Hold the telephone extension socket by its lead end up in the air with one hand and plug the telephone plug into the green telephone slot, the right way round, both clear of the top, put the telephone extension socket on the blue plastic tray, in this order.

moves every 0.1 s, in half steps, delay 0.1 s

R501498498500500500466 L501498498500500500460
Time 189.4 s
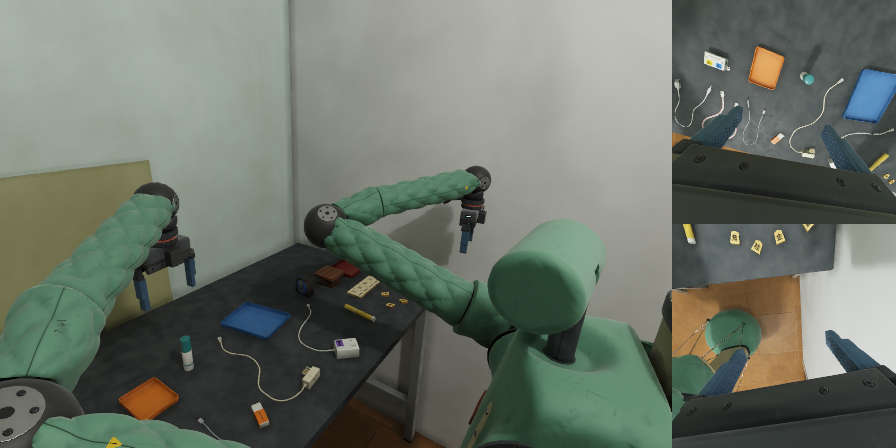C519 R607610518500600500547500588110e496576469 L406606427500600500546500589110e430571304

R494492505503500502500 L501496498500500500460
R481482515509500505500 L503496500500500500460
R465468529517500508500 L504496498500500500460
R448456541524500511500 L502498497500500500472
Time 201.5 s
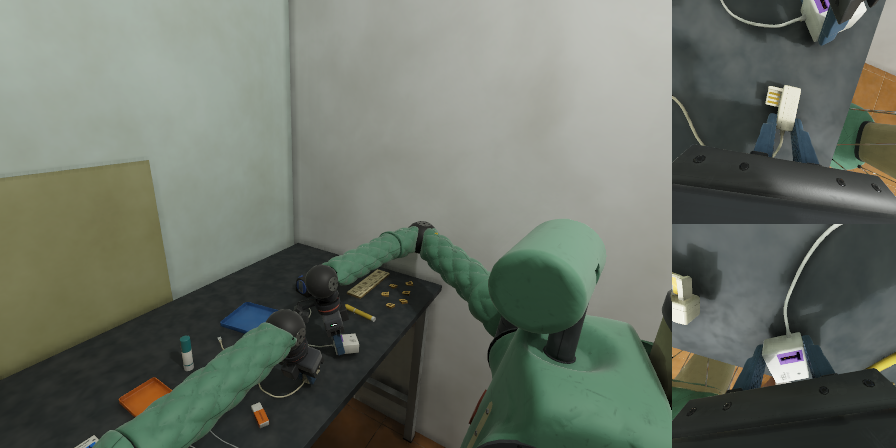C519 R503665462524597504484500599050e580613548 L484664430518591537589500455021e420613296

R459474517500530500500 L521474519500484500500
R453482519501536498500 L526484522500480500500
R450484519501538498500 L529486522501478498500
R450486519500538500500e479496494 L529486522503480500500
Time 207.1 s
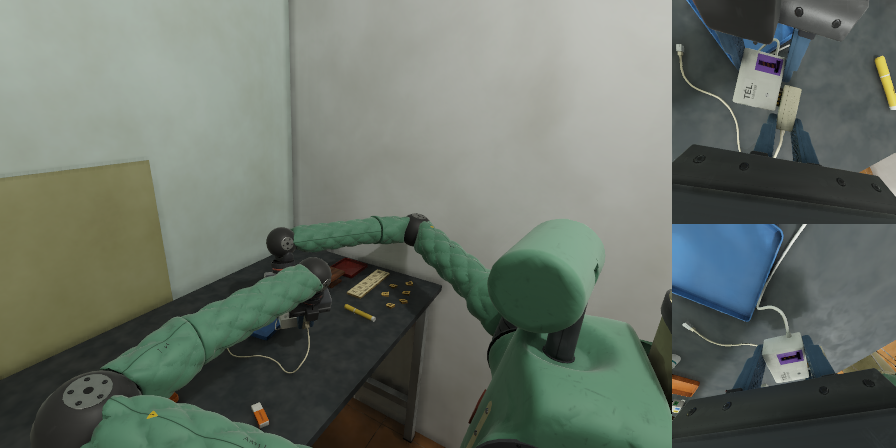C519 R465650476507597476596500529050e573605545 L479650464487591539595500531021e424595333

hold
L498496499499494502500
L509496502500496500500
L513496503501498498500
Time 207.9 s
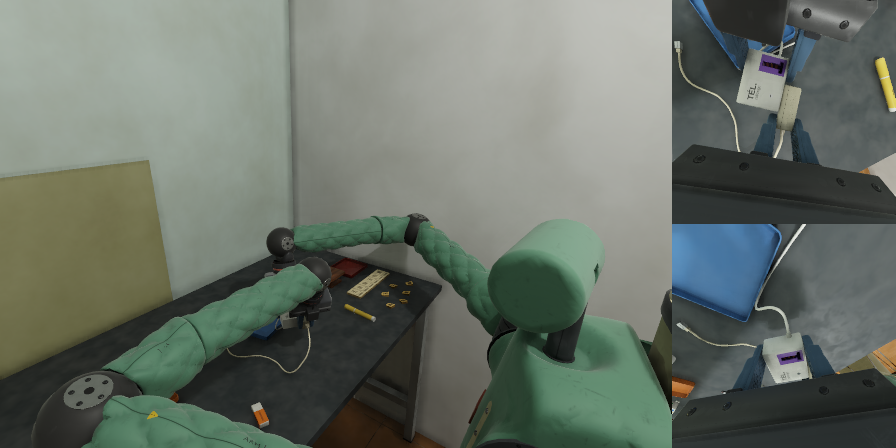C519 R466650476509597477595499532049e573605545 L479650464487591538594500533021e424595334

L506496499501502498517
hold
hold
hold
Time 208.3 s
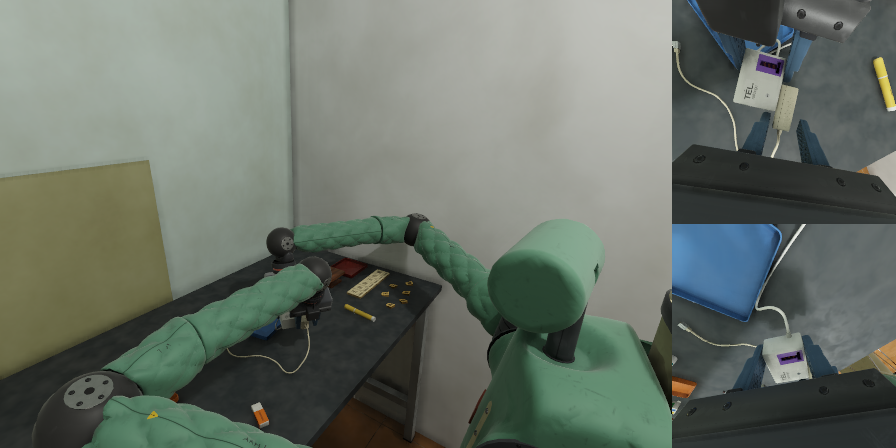C519 R465650476508597477595499531049e573605545 L480649464488591539595499532038e424595334

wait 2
L502488494
L504470485
R497496500 L506452479e501480483
R490498507500504500500 L508442476e502474481
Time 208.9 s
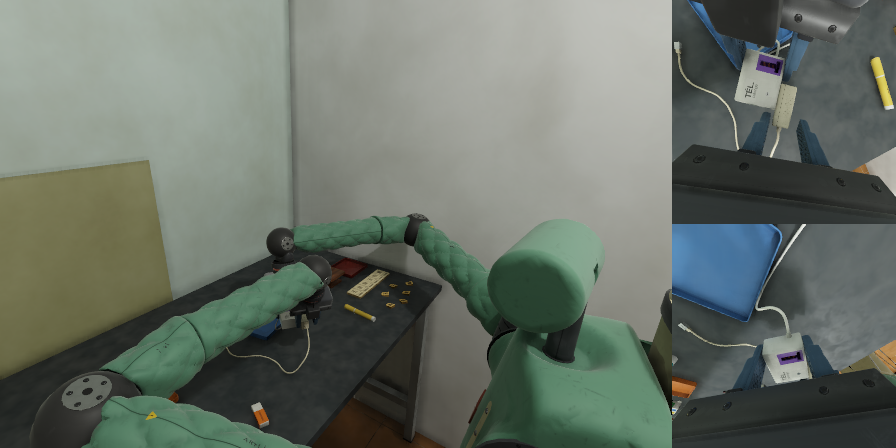C519 R465651476508597476595499531049e573605545 L480647463488591539595499532038e424594333

R473502522500514500500 L509444479e503480487
R450506542500524500500 L504454485e503484492
R432510559500530500500 L500462493499500502500
R426512564502534501500 L500466497
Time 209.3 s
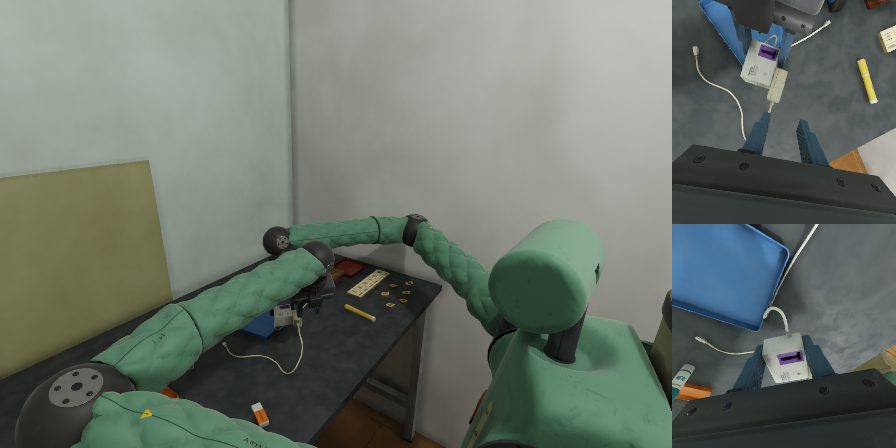C519 R459652482506597476598499521049e571606545 L481636459488591539595499532038e426588329

R422512569502538501500e461510488 L501466496
R422512569502536501500e458506485 L501468496
R433520557500530503500 L501470496500500503500
R454532540500522503500 L501478496
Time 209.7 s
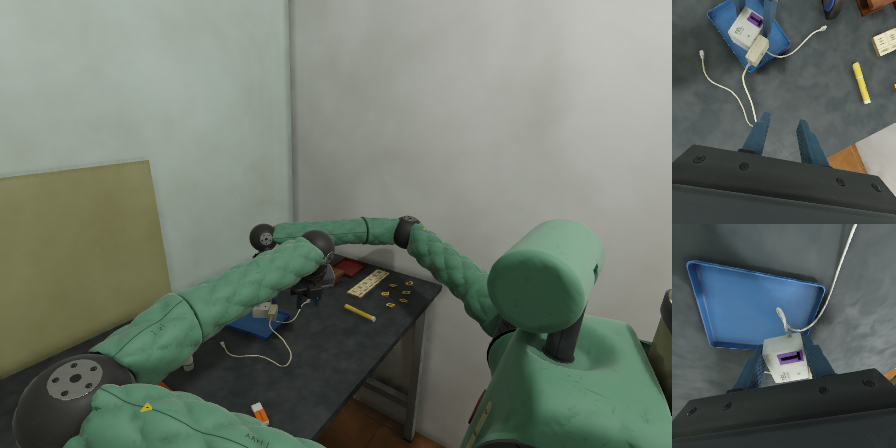C519 R442655496500597475600499496049e565607543 L481629459487591539595500532038e427584328

R474542523502514501500 L502486497
R490546507
R498542499
R501528498
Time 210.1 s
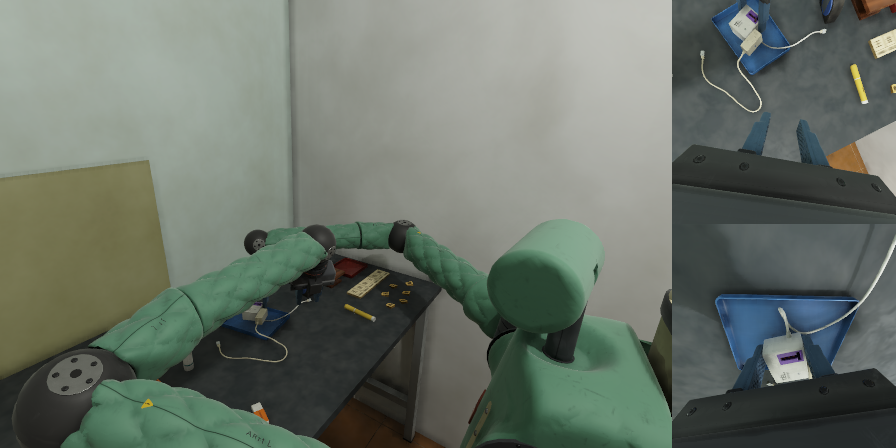C519 R435664503496597475599500485049e562611542 L481627459486591539595501532038e427582328

R501512498
R501504498
L500496497
hold
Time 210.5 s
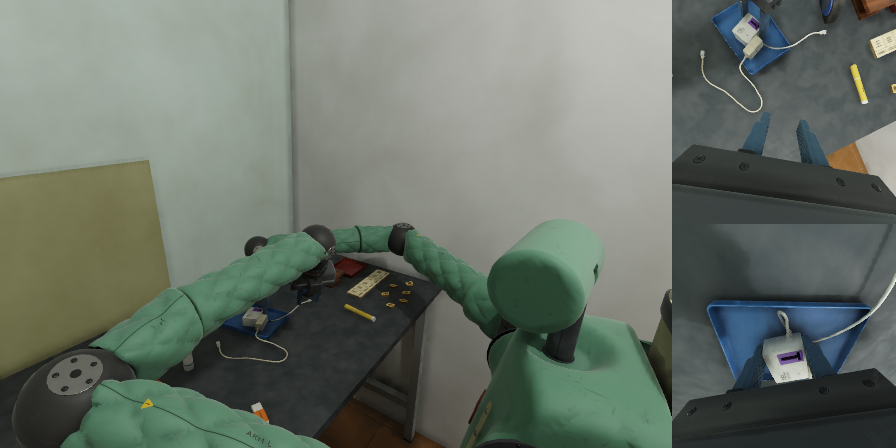C519 R435668503496597476599500485049e562613542 L481627459486591539595501532038e427582328

hold
hold
hold
hold
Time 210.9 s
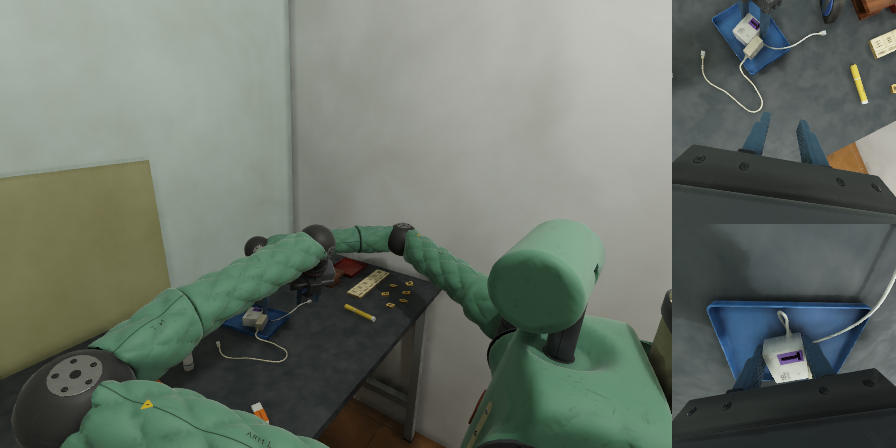C519 R435668503496597475599500485049e561613542 L481627459486591539595501532038e427582328

hold
R505482504500504500500e492492497
R509460515500508500500
R520440530502514501500
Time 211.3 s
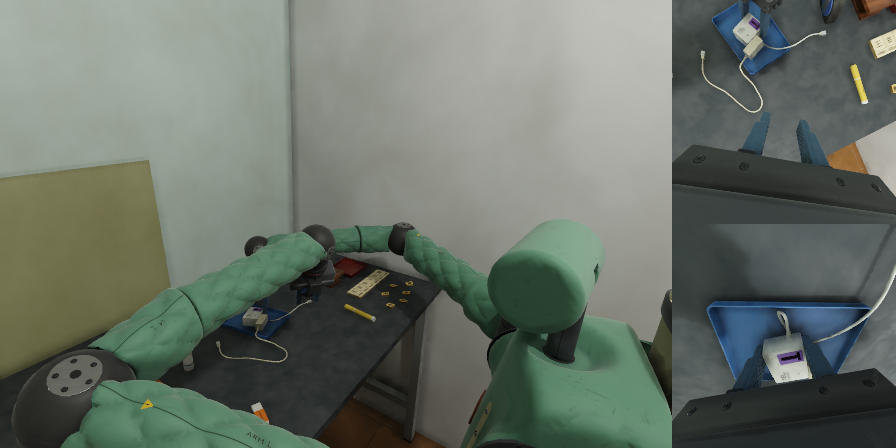C519 R436667503496597475599499483049e562612542 L481627459486591539595501532038e427582328

R529432540500522500500 L502496497
R534438544500526500500
R529454538500524500500
R506490512500518500500
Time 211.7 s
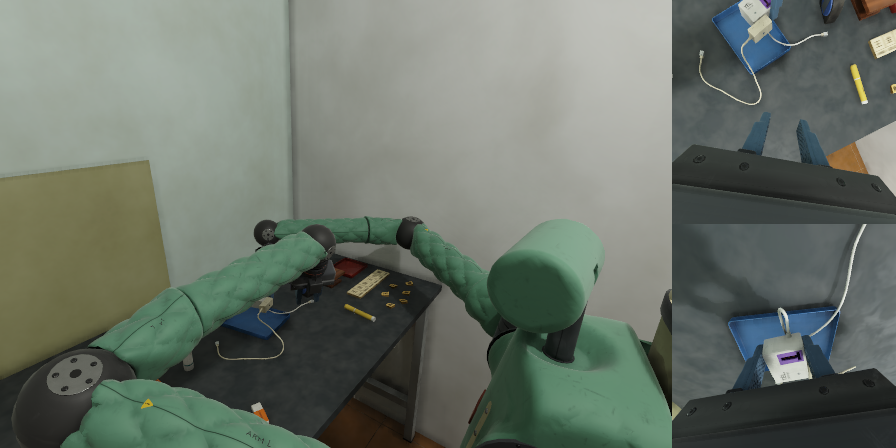C519 R441655512492597476595500469049e570607545 L481627459486591539595501532038e427582328

R481522485500512500500e475510493
R466542466500508500500e454516487
R462548461500506500500e451518485
R468548466500504500500 L502496497
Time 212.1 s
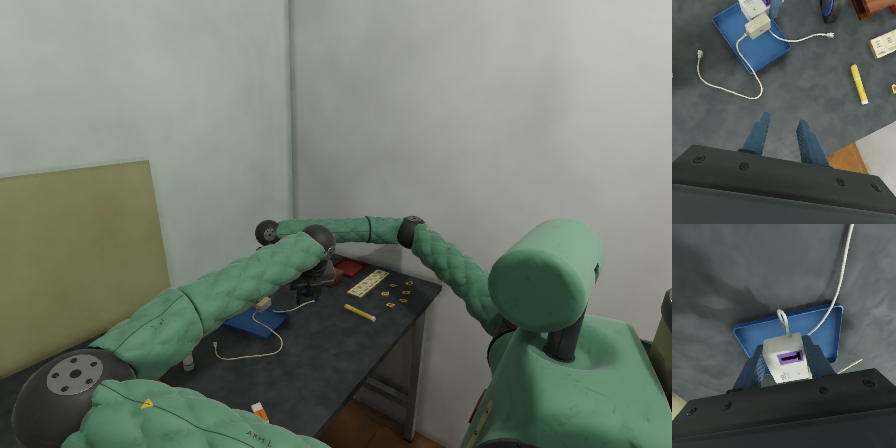C519 R438658511490597477591500460049e569608544 L481627459486591539595501532038e427582328

R478536473500504500500 L502496497
R486526482
R493516490
R498506496
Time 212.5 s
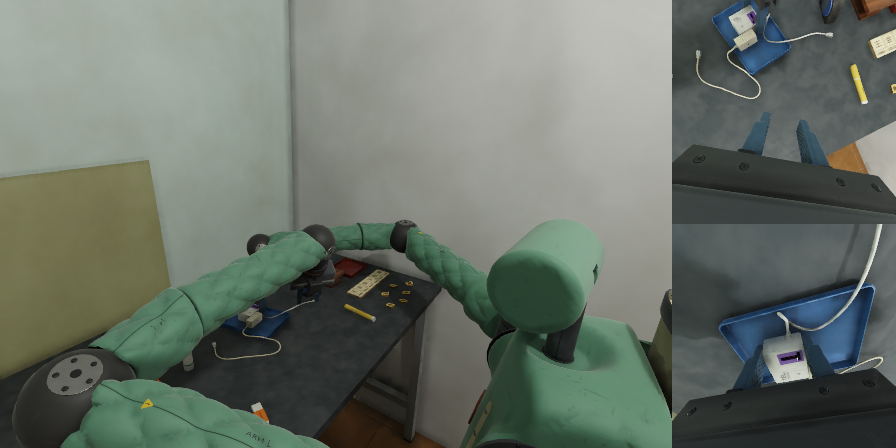C519 R433667505490597477590499457049e563611542 L481627459486591539595501532038e427582328

hold
hold
R501496498502500501519
hold
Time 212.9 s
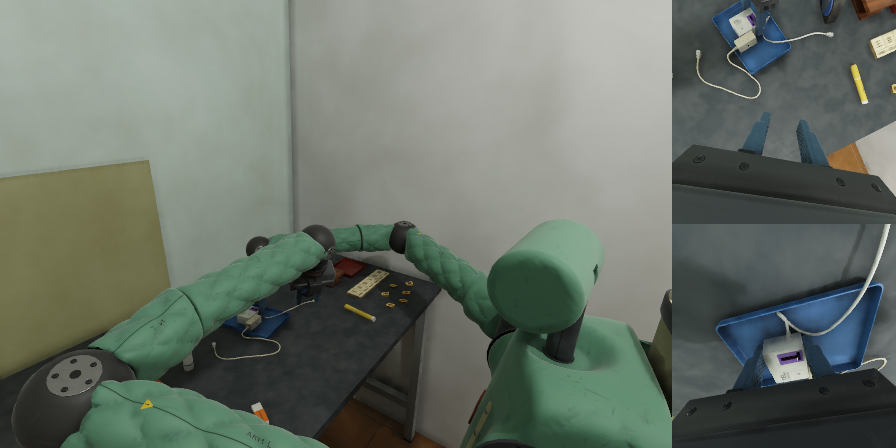C519 R433669505490597477590500457049e563611542 L481627459486591539595501532038e427582328

R501496496500500500500
hold
hold
hold
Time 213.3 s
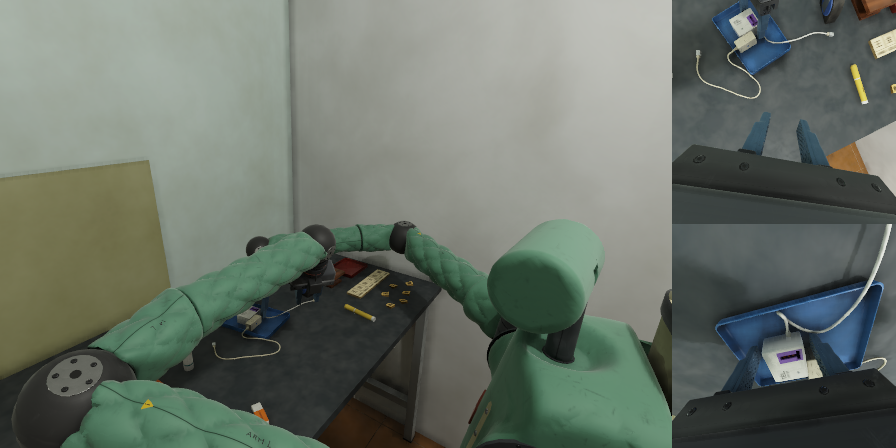C519 R433669505490597478590500457068e563611542 L481627459486591539595501532038e427582328

R501492498
R502472501
R503450502
R505432504
R505420504e492474494
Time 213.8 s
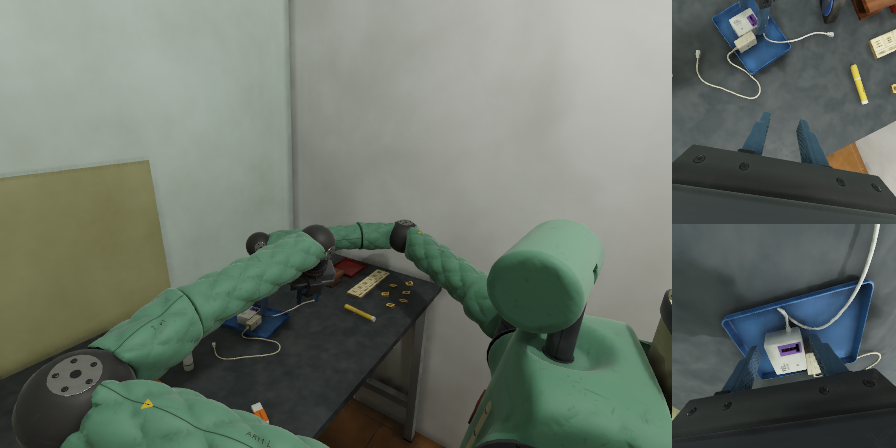C519 R433664505489597478590500457068e563610542 L481627459486591539595501532038e427582328

R503418502e490472493
R501424498e489474491
R501454496
hold
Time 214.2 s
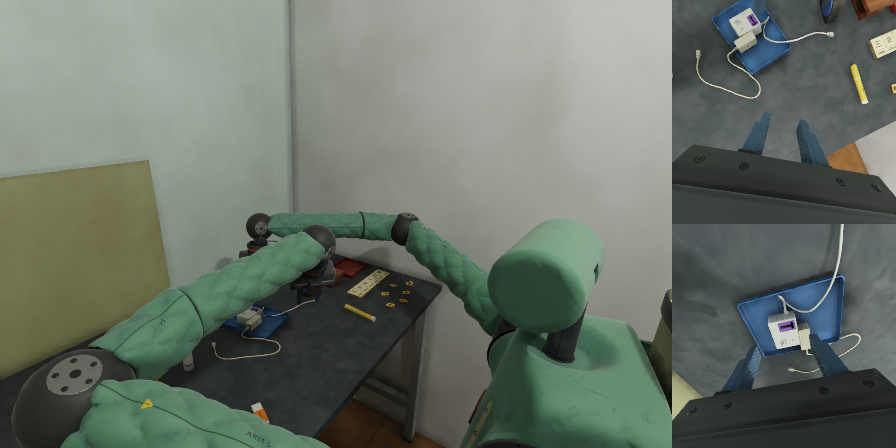C519 R433647506489597478590500457068e564603542 L481627459486591539595501532038e427582328

hold
hold
R501496498
hold
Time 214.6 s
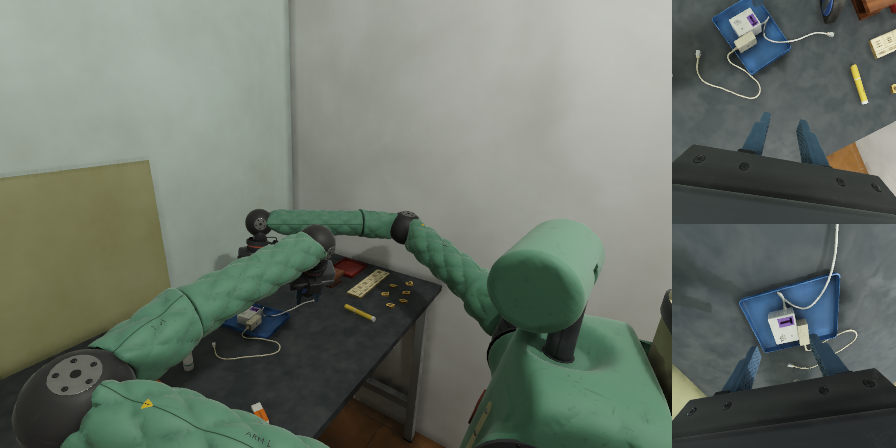C519 R433646506490597478590500457068e563602541 L481627459486591539595501532038e427582328

hold
hold
hold
hold
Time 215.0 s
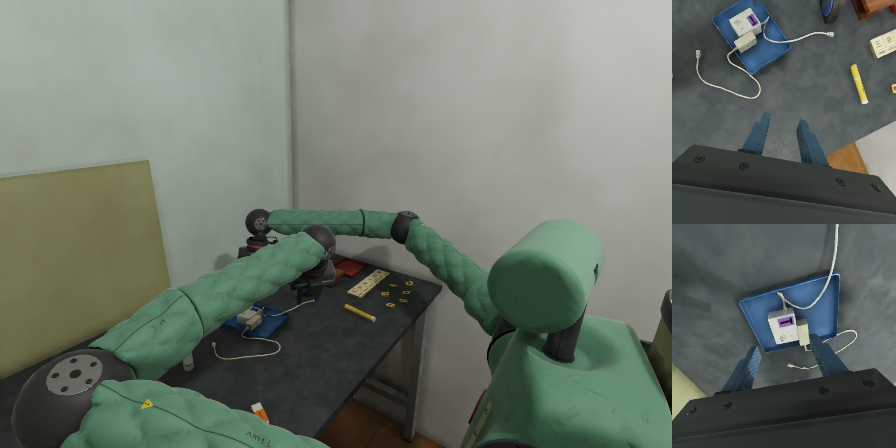C519 R433646506490597478590500457068e563602541 L481627459486591539595501532038e427582328

hold
hold
hold
hold
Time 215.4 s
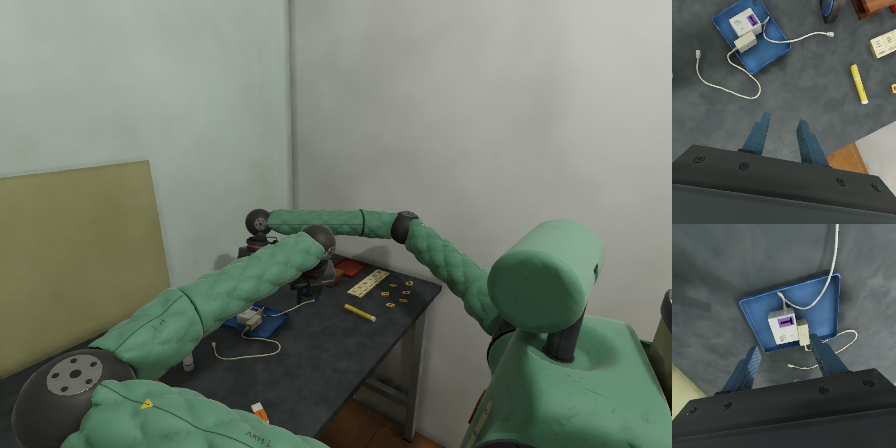C519 R433646506490597478590500457068e563602541 L481627459486591539595501532038e427582328

done
